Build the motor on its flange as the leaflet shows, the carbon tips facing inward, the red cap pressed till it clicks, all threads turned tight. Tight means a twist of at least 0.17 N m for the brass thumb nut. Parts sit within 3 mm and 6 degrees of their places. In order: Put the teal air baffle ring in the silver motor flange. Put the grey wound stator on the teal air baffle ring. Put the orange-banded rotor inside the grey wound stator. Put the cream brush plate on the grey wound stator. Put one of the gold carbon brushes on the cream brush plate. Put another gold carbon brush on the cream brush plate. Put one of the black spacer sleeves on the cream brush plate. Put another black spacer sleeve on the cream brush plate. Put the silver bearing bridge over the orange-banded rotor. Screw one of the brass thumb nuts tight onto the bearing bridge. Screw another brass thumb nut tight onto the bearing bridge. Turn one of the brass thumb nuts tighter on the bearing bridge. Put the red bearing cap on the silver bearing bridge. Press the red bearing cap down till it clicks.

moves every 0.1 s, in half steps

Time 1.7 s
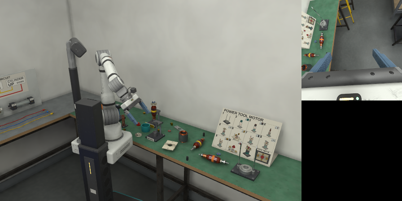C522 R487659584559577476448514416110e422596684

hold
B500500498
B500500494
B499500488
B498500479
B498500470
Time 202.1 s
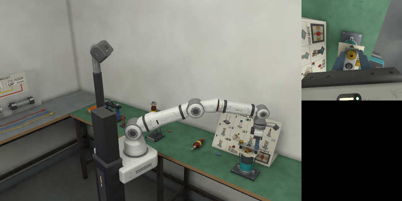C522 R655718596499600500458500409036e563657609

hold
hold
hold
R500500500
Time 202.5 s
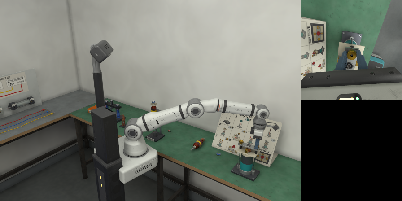C522 R655718596500600500458500409024e563657609

hold
hold
R500500500500530500500
R500500500500574500500
R500500500500604500500
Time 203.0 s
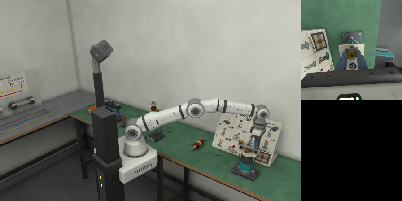C522 R655718596500600500437500422024e563657609

R500500498500612500500
R500500498500614502500
R498500498500614502500
R498500498500614500500
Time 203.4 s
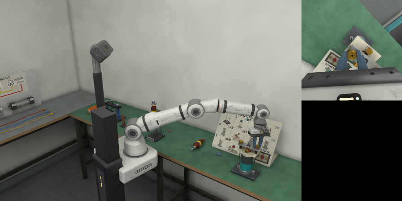C522 R655718596499600501400499502024e563658609

R498500498500616500500
R498500498500616500500
R498500498500614502500
R498500500500614502500
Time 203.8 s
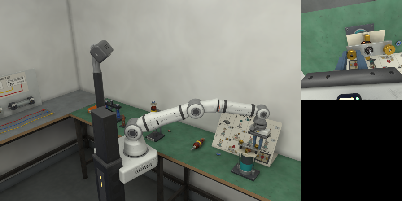C522 R655718596500600501427499568024e563658609

R496500499500616500500
R496500499500616500500
R496500499500614502500
R496500499500614502500
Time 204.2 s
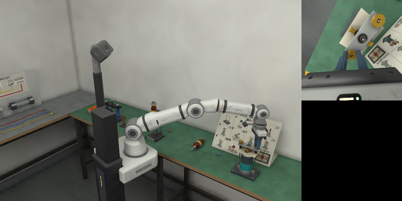C522 R655718596500600500511500599024e563658609

R496500499500614502500
R496500501500614500500
R496500501500614500500
R498500502500616500500
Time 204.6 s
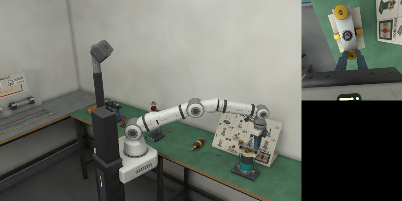C522 R655718596500600500580500559024e563657609

R498500502502616500500
R498500502502614500500
R498500502502614500500
R498500502500614500500
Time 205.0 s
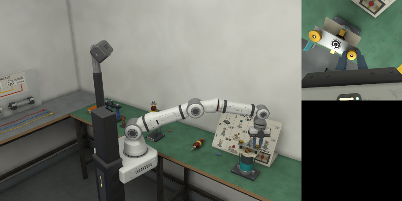C522 R655718596500600500600500491024e563657609

R498500502500614500500
R500500502500614500500
R500500502500616500500
R500500502500616500500
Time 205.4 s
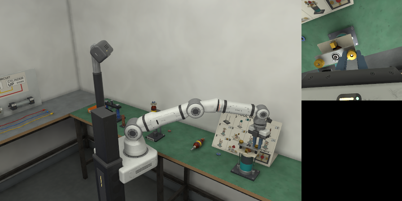C522 R655718596500600500552500415024e563658609

R500500502500614500500
R500500500500586500500
R500500500500542500500
hold
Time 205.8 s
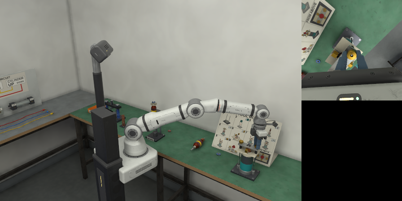C522 R655718596499600500506500400024e563658609

hold
R500500500500500500510
hold
hold
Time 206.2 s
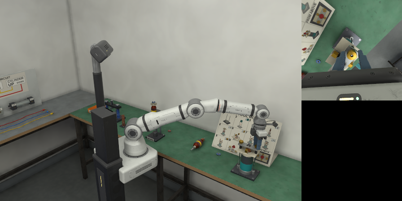C522 R655719596499600500505500400034e563658609

hold
R500500500500490500500
R500500500500452500500
R500500500500412500500
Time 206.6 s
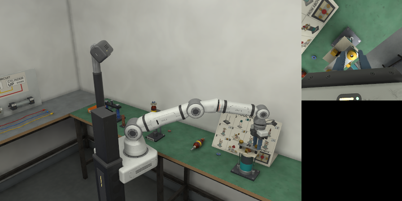C522 R655719596499600500528500404034e563658609

R500498500500394500500
R498498500500392500500
R498498500500392500500
R500500500500392500500
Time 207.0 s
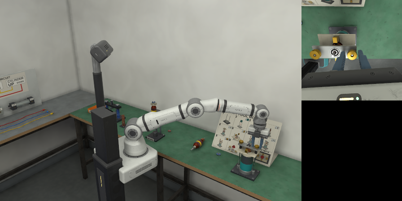C522 R655718596500600500582500443034e563657609

R500500500500392500500
R500500500500390500500
R500498500500390500500
R500500500500392500500
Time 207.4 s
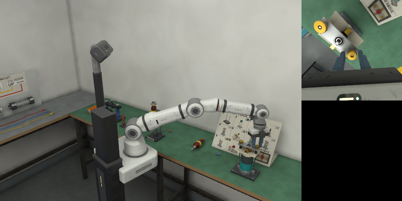C522 R655718596500600500596500528034e563657609

R500500500500392502500
R500500500500392502500
R500500500500392500500
R498500500502390500500
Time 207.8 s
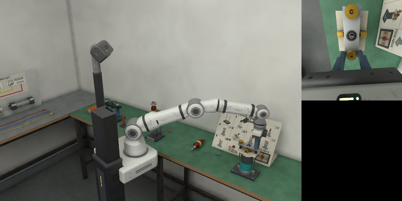C522 R655719596500600500549500587034e563658609

R498498500500390500500
R500500500500392500500
R500500500500392500500
R500500500500392500500
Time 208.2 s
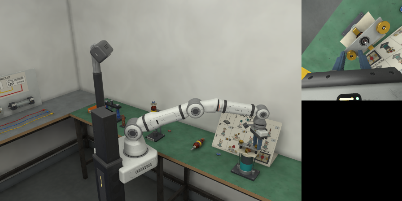C522 R655719596500600500473499596034e563658609

R500500500500392500500
R500500500500390500500
R500500500500390500500
R500498498500392500500
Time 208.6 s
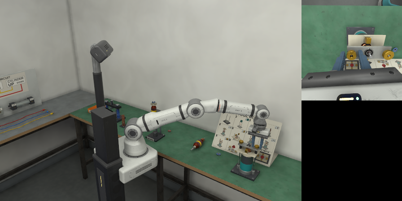C522 R655719596499600501413499549034e563658609

R498498500500392500500
R498500500500392500500
R500500500500392500500
R500500500500392500500
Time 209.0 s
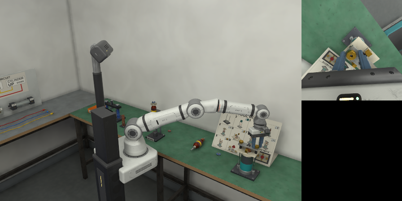C522 R655718596499600500402499483034e563658609

R500500500500390500500
R500498500500390500500
R500498500500392500500
R500500500500402500500
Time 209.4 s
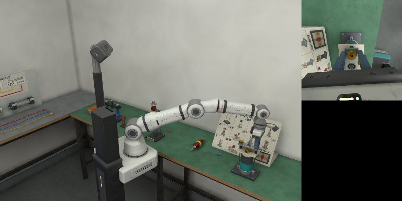C522 R655719596499600500450499413034e563658609

R500500500500438500500
hold
hold
hold
R500498500500500500466
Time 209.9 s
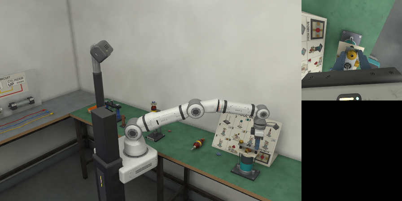C522 R655719596499600500467499406034e563658609

hold
R500500500
hold
hold
hold
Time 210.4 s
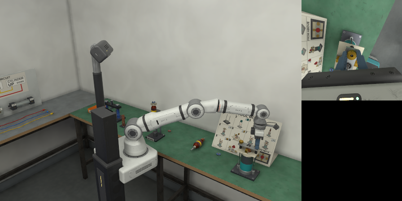C522 R655718596499600500467499406024e563658609

R498500500500510498500
R498500500500548498500
R498500500500586500500
R498500500502606502500
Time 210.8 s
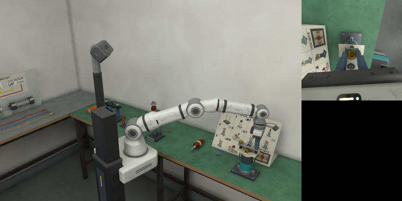C522 R655718596500600500439500420024e563657609

R498500500502610500500
R498500500500610500500
R498500500500608500500
R498500500500608500500
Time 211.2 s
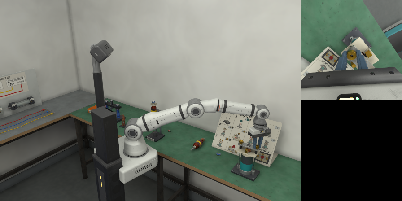C522 R655718596500600500401500487024e563658609

R498500500500608500500
R498500500500610500500
R498500500500610500500
R498500500500608500500
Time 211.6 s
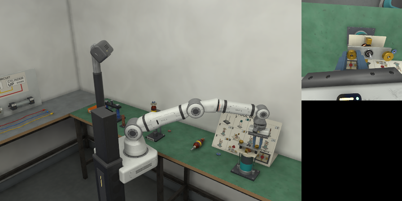C522 R655719596500600500415500553024e563658609

R498500500500608500500
R498500500500608500500
R498500500500610500500
R498500500500610500500
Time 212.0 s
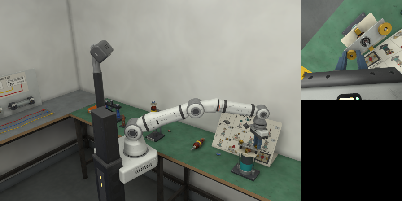C522 R655719596500600500477500597024e563658609

R498500500500608500500
R498500500500608500500
R498500500500608500500
R498500500500610500500
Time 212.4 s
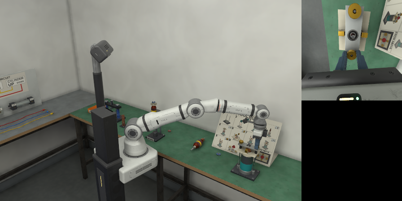C522 R655719596500600500552500585024e563658609

R498500502500610500500
R498500502500608500500
R498500502500608500500
R498500502500608500500
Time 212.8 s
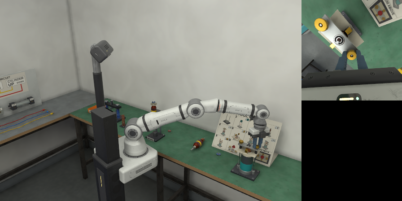C522 R655719596500600500597501523024e563658609

R498500502500608500500
R498500502500610500500
R498500502500610500500
R498500500500608500500
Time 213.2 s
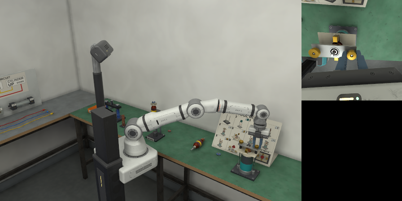C522 R655719596499600500580501439024e563658609

R498500500500608500500
R498500500500608500500
R500500500500600500500
R500500500500562500500
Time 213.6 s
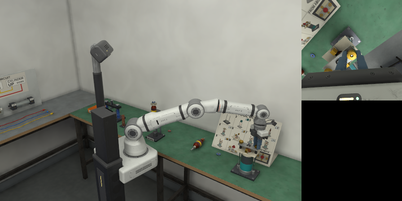C522 R655719596499600500516500401024e563658609

hold
hold
R500500500500500500510
hold
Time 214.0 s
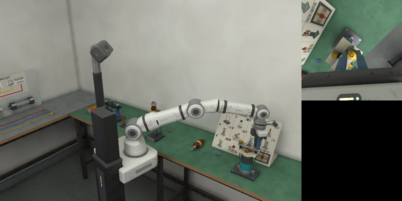C522 R655719596499600500506500400024e563658609

hold
hold
hold
R498500500500474500500
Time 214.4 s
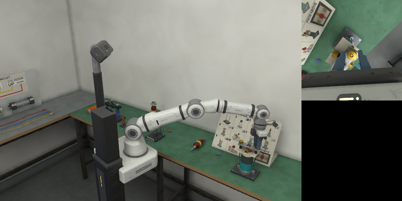C522 R655719596499600500506500400034e563658609

R498500500500430500500
R500498500500402500500
R500498500500392500500
R500500500500392500500
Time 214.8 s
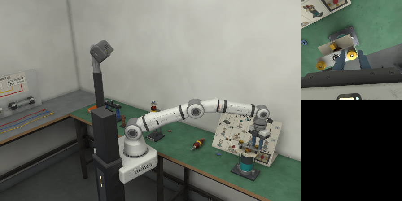C522 R655719596499600500562501422034e563658609

R500500500500392500500
R500500500500392500500
R500500500500390500500
R500498500500390500500
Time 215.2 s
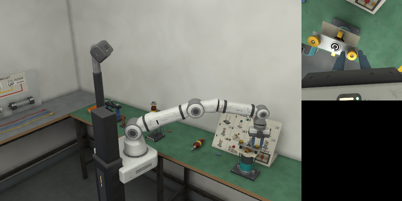C522 R655719596499600500599500489034e563658609

R500498500502392500500
R500500500502392500500
R498502500500392500500
R498500500500392500500
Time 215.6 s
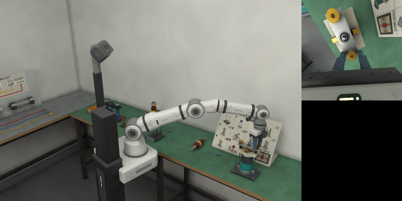C522 R655719596500600500578500562034e563658609

R500498500500392500500
R500500500500392500500
R500500500500390500500
R498498500500390500500
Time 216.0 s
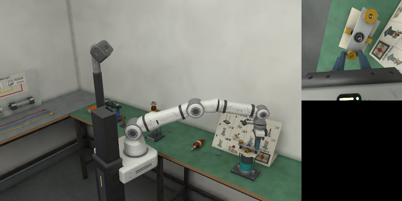C522 R655719596500600500512500599034e563658609

R500500500500392500500
R500500500500392500500
R500500500500392500500
R500500500500392500500
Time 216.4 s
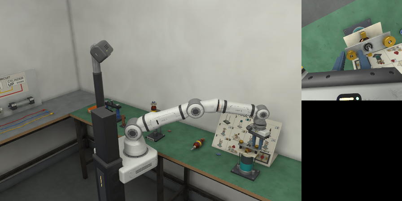C522 R655719596499600500438499579034e563658609

R500500500500392500500
R500498500500390500500
R500498500500390500500
R498500500500392500500
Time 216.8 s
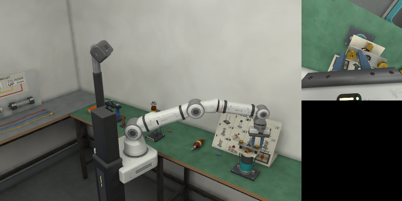C522 R655719596499600500401499512034e563658609

R498500500500392500500
R500498500500392500500
R500500500500392500500
R500500500500392500500
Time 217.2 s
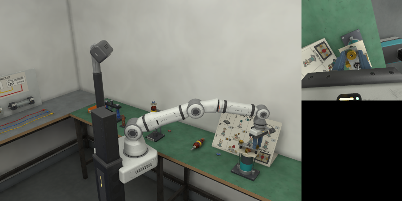C522 R655719596499600500415499447034e563658609

R500500500500392500500
R500498500500418500500
R500500500500460500500
hold
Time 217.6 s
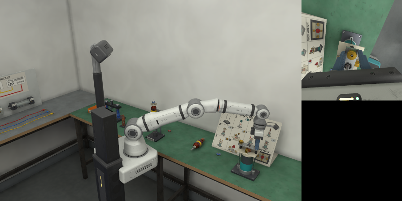C522 R655719596499600500466499406034e563658609

hold
R500500500500500500466
hold
hold
hold
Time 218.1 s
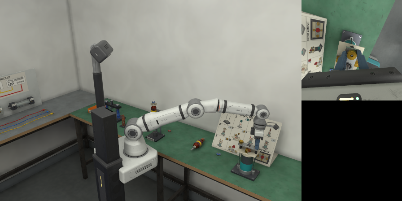C522 R655719596499600500467499406024e563658609

hold
hold
R500498500502510500500
R500500500500548500500
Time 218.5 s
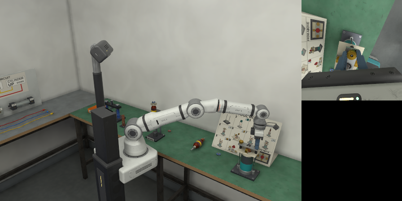C522 R655719596499600500465500407024e563658609

R500500500500586500500
R500500500500606500500
R500500500500608500500
R500500498500608500500
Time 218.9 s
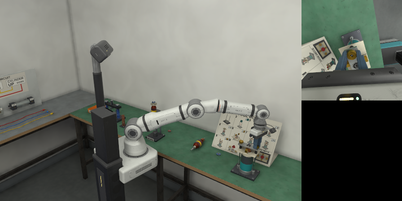C522 R655719596499600500413499450024e563658609

R498500498500610500500
R498500498500610500500
R498498498500608500500
R498500498500608500500
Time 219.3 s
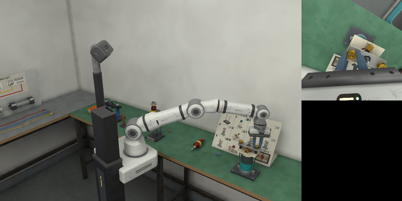C522 R655719596499600501401499517024e563658609

R498500498500610500500
R498500498500610500500
R496500499500608502500
R496500499500608502500
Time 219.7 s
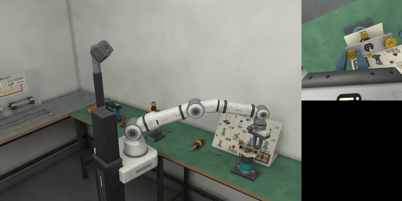C522 R655719596500600501450499587024e563658609

R496500499500608502500
R496500499500608502500
R496500499500610502500
R496500499500610500500
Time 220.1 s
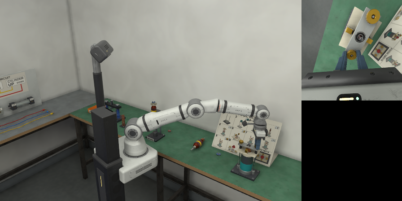C522 R655719596500600500526500597024e563658609

R496500501500608500500
R496500501500608502500
R498500502502608502500
R498500502500608500500
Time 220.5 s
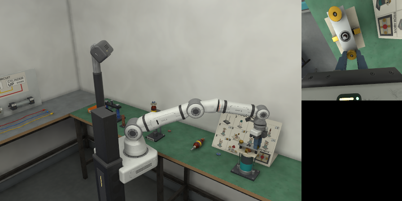C522 R655719596500600500586500550024e563658609

R498500502500608500500
R498500502500610500500
R498498502500610500500
R498498502500608500500
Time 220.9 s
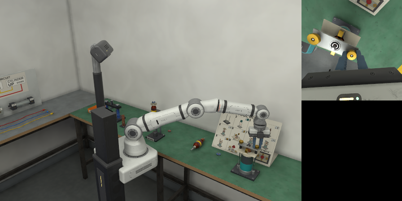C522 R655719596500600500597500474024e563658609

R498500502500608500500
R500500502500608500500
R500500502500610500500
R500500502500610500500
